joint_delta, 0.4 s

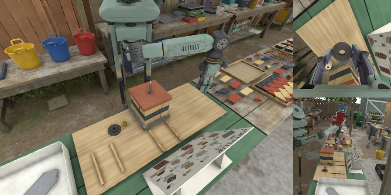R joints 2 117 -84 80 -65 100 -3, 629 371 235, 1 1 -100, 100 -9 1, 56. Torso joints 618. Base. Camera 1176 -17 715, -70 9 -70, 12 99 1

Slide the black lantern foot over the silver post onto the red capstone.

R645507621572527578480491 B500500500
